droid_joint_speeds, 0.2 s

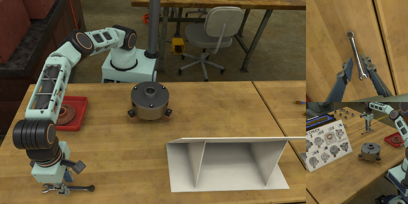R joints 16 65 48 40 -42 86 -87, 707 -13 905, 0 0 -100, 99 16 0, 28. Torso joints 274. Base. Camera 929 265 1583, -68 -7 -73, -16 99 6

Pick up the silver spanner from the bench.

[0.02, 0.03, -0.03, 0.10, 0.00, -0.11, 0.06, 0.80, 0.000, 0.002, -0.001, 0.00]
